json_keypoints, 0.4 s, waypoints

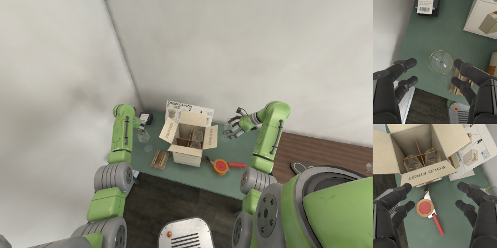R 523 -341 390, 37 44 -82, 77 -64 1, 78, tips 18 -47 147, 18 47 147, -18 47 147, -18 -47 147. L 706 221 301, 40 5 -92, -16 -98 -12, 63, tips 19 40 146, 18 -39 147, -18 -40 147, -18 40 146. Base. Head -10 48. Camera 112 -14 943, 66 -11 -74, -17 -99 0
{"right": {"points": [477.8, -393.7, 488.1, 485.0, -309.6, 389.7, 560.2, -372.7, 390.2], "thumb": [18.4, -47.4, 147.0], "index": [18.4, 46.9, 146.7], "middle": [-18.4, 46.9, 146.7], "ring": [-18.4, -46.9, 146.7]}, "left": {"points": [658.3, 215.1, 410.8, 699.4, 180.7, 295.7, 712.4, 262.2, 306.0], "thumb": [18.7, 39.9, 146.5], "index": [18.4, -39.4, 146.6], "middle": [-18.4, -39.8, 146.5], "ring": [-18.4, 39.6, 146.4]}, "base": [0.0, 0.0, 0.000], "head": [-0.172, 0.835]}

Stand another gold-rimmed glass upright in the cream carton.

{"right": {"thumb": [18.4, -47.2, 147.0], "index": [18.4, 47.2, 147.0], "middle": [-18.4, 47.3, 147.0], "ring": [-18.4, -47.2, 147.0]}, "left": {"points": [675.2, 205.5, 332.6, 714.2, 164.2, 216.1, 729.4, 260.0, 228.3], "thumb": [18.7, 46.9, 146.5], "index": [18.4, -47.4, 146.6], "middle": [-18.4, -46.3, 146.5], "ring": [-18.4, 46.1, 146.4]}, "base": [0.1, 0.2, 0.000]}
